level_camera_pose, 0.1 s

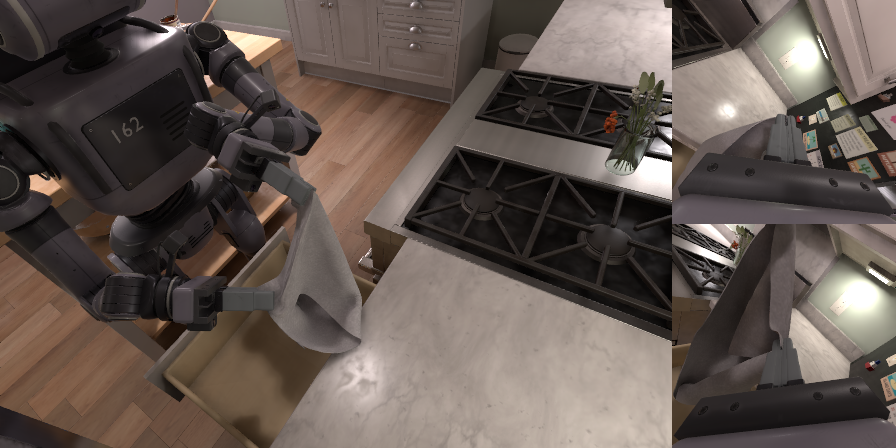R -167 478 287, 99 16 -1, 11 -70 -70, 2. L -92 351 376, 74 18 -64, -35 -71 -61, 2. Camera 1537, -10 74 66, 99 13 0
R458620322599516499511430430002 L477588344574518436465429439002

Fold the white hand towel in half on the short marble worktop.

R457619324599514501509443418000 L473583341575517436455442432000
